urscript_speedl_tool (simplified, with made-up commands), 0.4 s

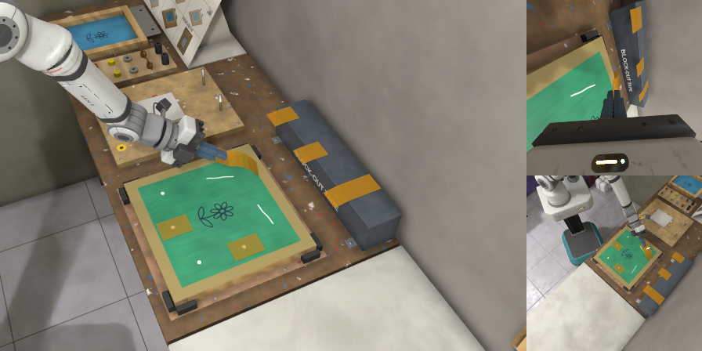R -71 883 866, 83 55 12, 54 -84 8, 0. Base. Camera 990, 2 74 68, 100 -3 0

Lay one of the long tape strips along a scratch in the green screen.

speedl(in_tool([-0.001, -0.134, -0.009, 0.24, 0.00, -0.01]), a=5)
rq_move(255)
set_base([0.000, 0.000, 0.000])
